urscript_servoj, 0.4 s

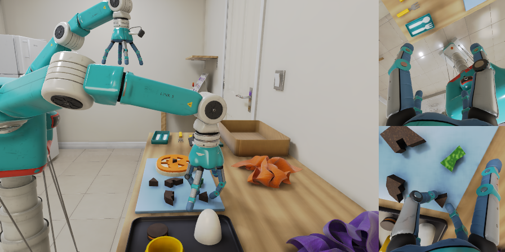R joints 101 80 -117 60 121 -76 40, 504 -594 28, 0 0 -100, 65 -76 0, 25, tips 0 -19 123, 93 0 111, 0 19 123, -93 0 111. L joints 150 11 -119 34 -18 107 -42, 416 -51 344, 0 0 -100, 0 -100 0, 126, tips 0 73 123, 73 0 123, 0 -73 123, -73 0 123. Torso joints 334. Base. Camera 229 -1073 332, 42 88 -24, 90 -43 2
servoj([1.7676, 1.4038, -2.0355, 1.0505, 2.1080, -1.3316, 0.7037]) # right
rq_move(204) # right
set_thumb([0.000, -0.019, 0.123]) # right
set_index([0.093, 0.000, 0.111]) # right
set_middle([0.000, 0.019, 0.123]) # right
set_ring([-0.093, 0.000, 0.111]) # right
servoj([2.6258, 0.2003, -2.0731, 0.5968, -0.3083, 1.8742, -0.7371]) # left
rq_move(0) # left
set_thumb([0.000, 0.073, 0.123]) # left
set_index([0.073, 0.000, 0.123]) # left
set_middle([0.000, -0.073, 0.123]) # left
set_ring([-0.073, 0.000, 0.123]) # left
set_torso([0.334])
set_base([0.000, 0.000, 0.0000])

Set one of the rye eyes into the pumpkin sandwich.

servoj([1.7657, 1.4042, -2.0347, 1.0519, 2.1076, -1.3293, 0.7042]) # right
rq_move(223) # right
set_thumb([0.000, -0.014, 0.123]) # right
set_index([0.096, 0.000, 0.108]) # right
set_middle([0.000, 0.014, 0.123]) # right
set_ring([-0.096, 0.000, 0.108]) # right
set_base([0.000, 0.000, -0.0001])
